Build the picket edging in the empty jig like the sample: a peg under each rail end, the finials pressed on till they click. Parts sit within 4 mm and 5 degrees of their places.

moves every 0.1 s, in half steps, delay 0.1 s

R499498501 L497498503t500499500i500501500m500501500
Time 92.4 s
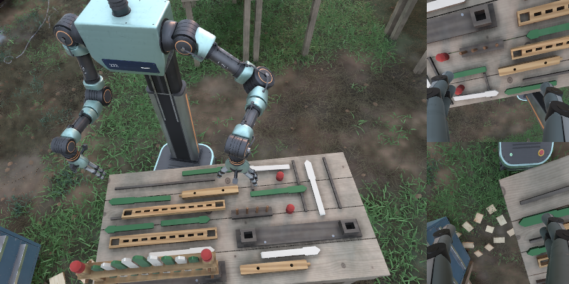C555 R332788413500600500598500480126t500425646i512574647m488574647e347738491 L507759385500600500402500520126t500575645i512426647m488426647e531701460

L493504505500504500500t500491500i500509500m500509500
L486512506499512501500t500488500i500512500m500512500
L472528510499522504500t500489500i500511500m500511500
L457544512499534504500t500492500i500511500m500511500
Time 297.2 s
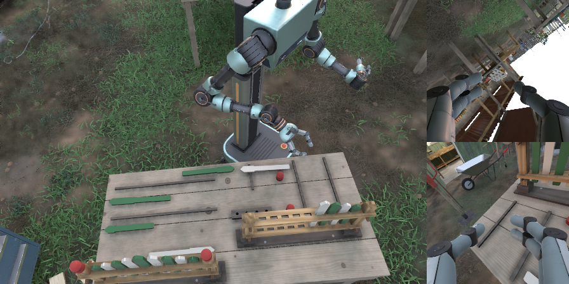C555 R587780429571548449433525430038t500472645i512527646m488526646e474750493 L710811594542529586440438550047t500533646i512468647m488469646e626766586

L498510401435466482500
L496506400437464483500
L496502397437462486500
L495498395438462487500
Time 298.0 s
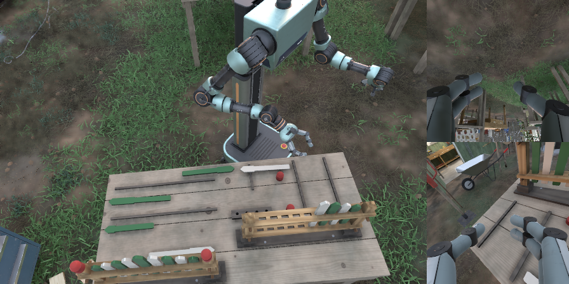C555 R587780429571548449433525430038t500472645i512527646m488526646e474749493 L708813549515588545406499534047t500533646i512468647m488469646e637762571

L484470396444456503500
L484468410451460504500
L484468426459468506500
L486472444469476507500
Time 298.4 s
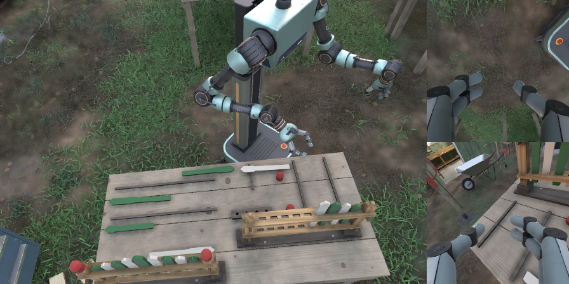C555 R587780429571548449433525430038t500472645i512527646m488526646e474749493 L704807527505599512400505504047t500533646i512468647m488469646e640761570

L488480462479484505500
L492488479486490504500
L497494492
hold
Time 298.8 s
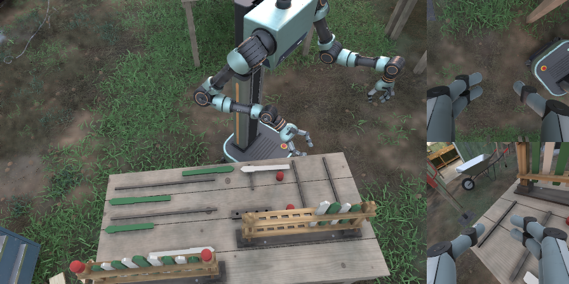C555 R587780429571548449433525430038t500472645i512527646m488526646e474749493 L702804519501600498400501493047t500533646i512468647m488469646e641760570

hold
hold
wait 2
R500498503 L499500504
hold
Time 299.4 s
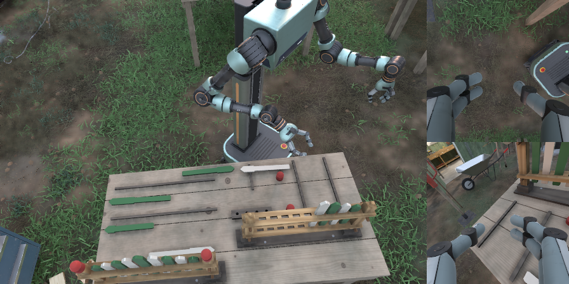C555 R587780429571548449433525430038t500472645i512527646m488526646e474750494 L702804519501600498400501493047t500533646i512468647m488469646e641760570

R500498503
hold
hold
B500499499
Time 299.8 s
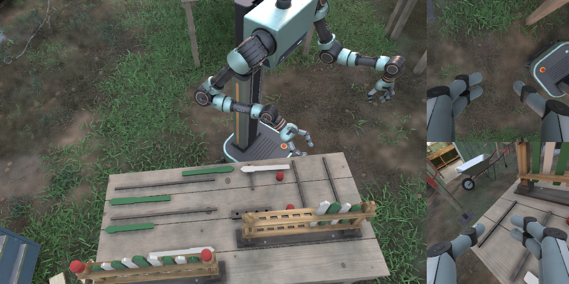C555 R587780429571548449433525430038t500472645i512527646m488526646e474750494 L702804519501600498400501493047t500533646i512468647m488469646e641760570

B498495492
L499498501 B493487480
B488476464
B483466450
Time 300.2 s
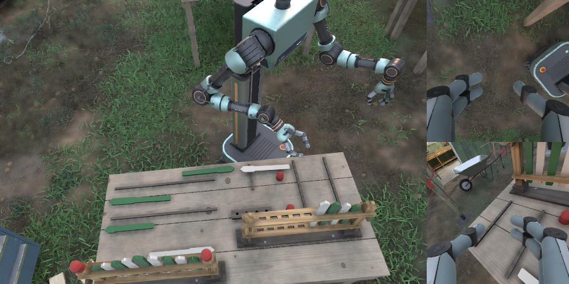C555 R577780426568549445429524434038t500472645i512527646m488526646e466750497 L697805510500600498400500499047t500533646i512468647m488469646e637760563

B480460440
B476454430
B475452426
B474451423
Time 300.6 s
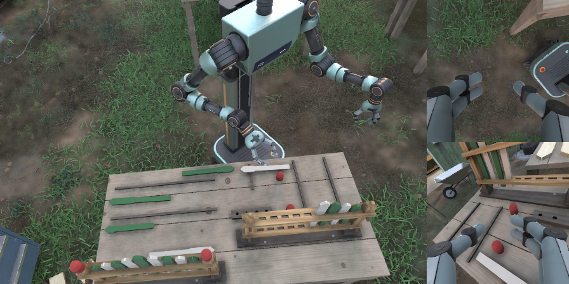C555 R533780416556548433418525449038t500472645i512527646m488526646e439750507 L666804475500600498402501518047t500533646i512468647m488469646e619760540

B474452426
B476455431
B480461439
B484469451
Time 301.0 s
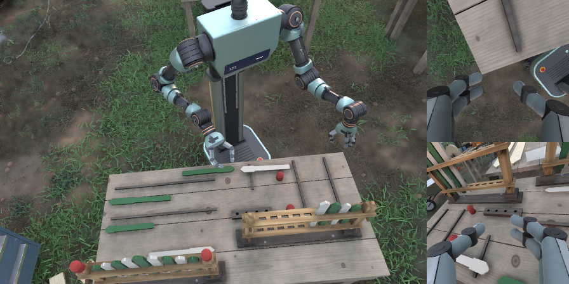C555 R490780416543548424410525465038t500472645i512527646m488526646e418750520 L632804450500600498407501536047t500533646i512468647m488469646e601760523

B488477463
B493486478
R506498503 B498493489
B501492489
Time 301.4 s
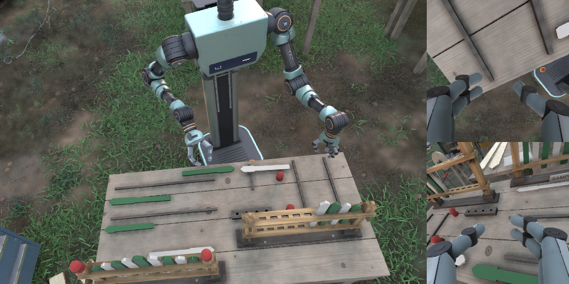C555 R469780419536548420407525473038t500472645i512527646m488526646e405750532 L614804439500600498410501544047t500533646i512468647m488469646e587760513

B502483476
B503470461
B503459447
B502451436
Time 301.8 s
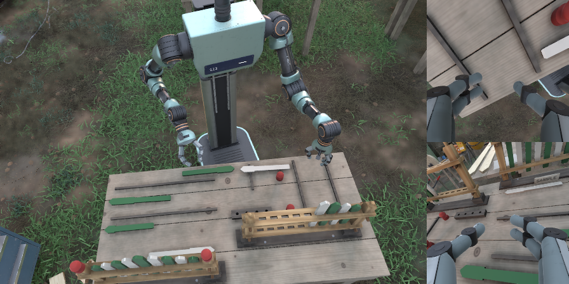C555 R449780418527548417404524483038t500472645i512527646m488526646e394750537 L595805423499600498415500553047t500533646i512468647m488469646e574760500

B502447430
B502445426
B502445425
B502447427
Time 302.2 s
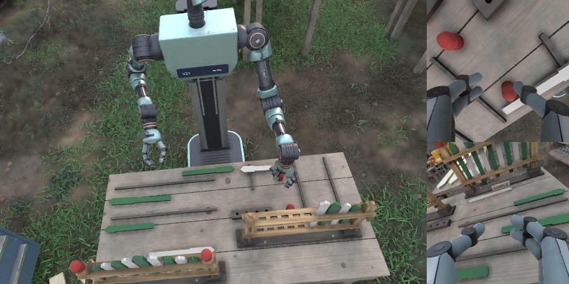C555 R402780424509548413403525504038t500472645i512527646m488526646e375750552 L546804398499600498429501570047t500533646i512468647m488469646e543760478

B502452434
B502459444
B502467455
B501478470
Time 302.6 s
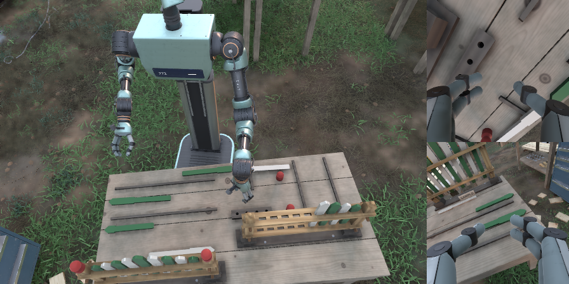C555 R367780436495548413405525520038t500472645i512527646m488526646e362750566 L504804386500600498441501581047t500533646i512468647m488469646e515760465

B501489483
B502495491
B507491485
B513481470
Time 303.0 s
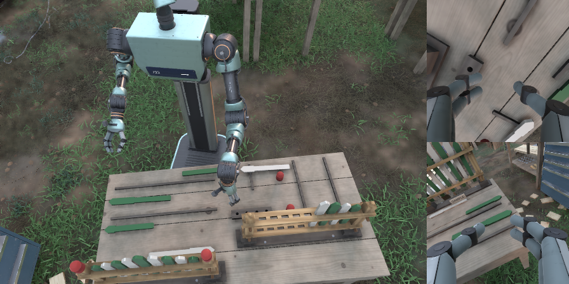C555 R360779439490548413406525524038t500472645i512527646m488526646e361750570 L495804384498600498445501584047t500533646i512468647m488469646e508760461

B519471454
B524464442
B527458434
B528454428
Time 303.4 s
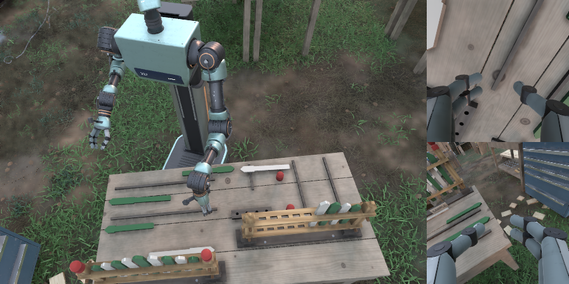C555 R330780448477549416411525539038t500472645i512527646m488526646e352750576 L455804371499600499459501591047t500533646i512468647m488469646e481760446

L506498503 B529452424
B529454425
B527457430
B525459435
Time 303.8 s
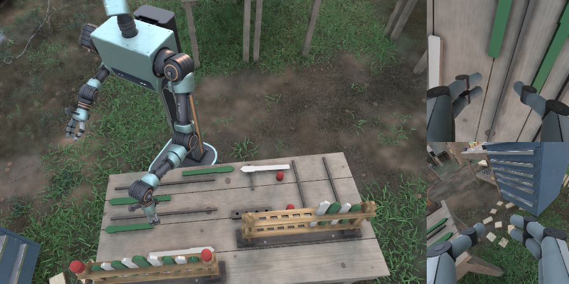C555 R294780467459548423422525557038t500472645i512527646m488526646e343750588 L399804366498600499480501598047t500533646i512468647m488469646e441760433

B521467447
B517475458
B511484472
hold
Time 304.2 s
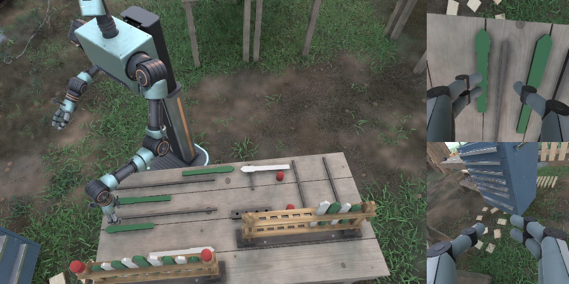C555 R274780483450548428430525566038t500472645i512527646m488526646e339750596 L366804369499600499492501600047t500533646i512468647m488469646e416760430

hold
hold
hold
hold
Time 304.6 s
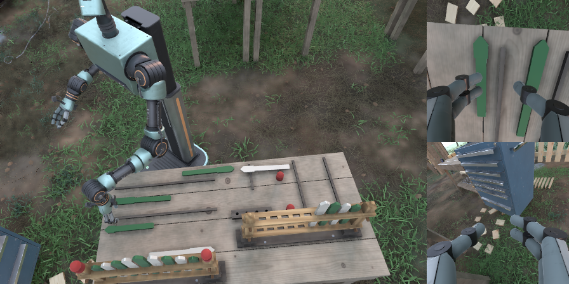C555 R276780483449548429430525567038t500472645i512527646m488526646e340750596 L367804368498600499493501600047t500533646i512468647m488469646e416760430

hold
hold
hold
hold
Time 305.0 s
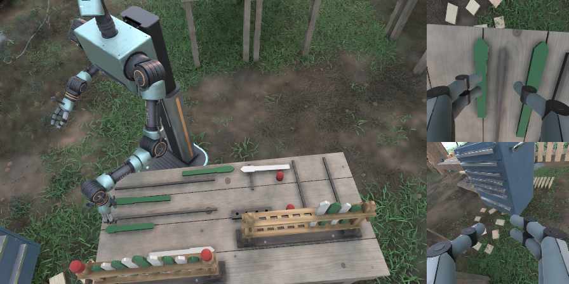C555 R275780483449548429430525567038t500472645i512527646m488526646e339750596 L366804368498600499493501600047t500533646i512468647m488469646e416760430

L498502496
L491506489
L479514481
L473520476500502500500
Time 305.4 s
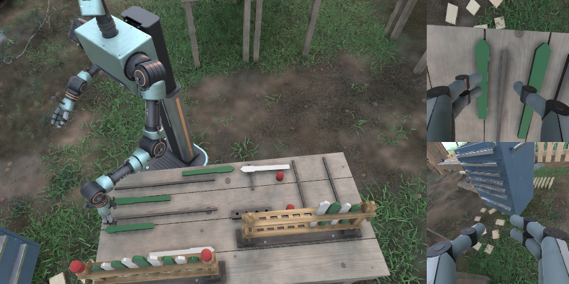C555 R275780483449548429430525567038t500472645i512527646m488526646e339750596 L364806366498600499493501600047t500533646i512468647m488469646e413759428

L469524472
L467522470
L470518473
L476512479
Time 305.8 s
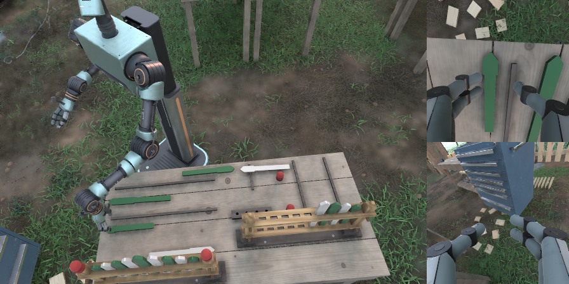C555 R275780483449548429430525567038t500472645i512527646m488526646e339750596 L357811360498600500494500600047t500533646i512468647m488469646e406755424

L488510486
L495510493
L501508499
hold
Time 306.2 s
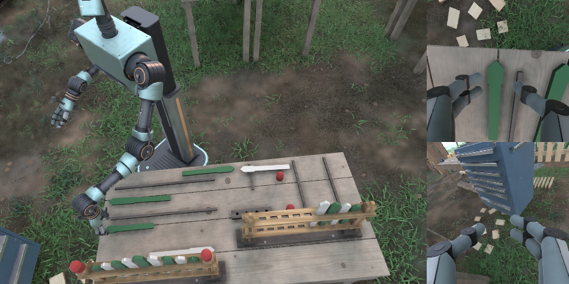C555 R275780483449548429430525567038t500472645i512527646m488526646e339750596 L355813358498600499494500600047t500533646i512468647m488469646e403753422

L501498501
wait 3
L503508500
L504520496500498500500
L504536496
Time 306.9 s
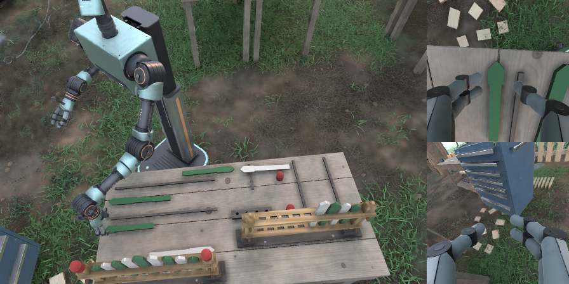C555 R275780483449548429430525567038t500472645i512527646m488526646e339750596 L355815358498600499493500600047t500533646i512468647m488469646e403752422

L503544497
L501542499
L501530499
L501518501
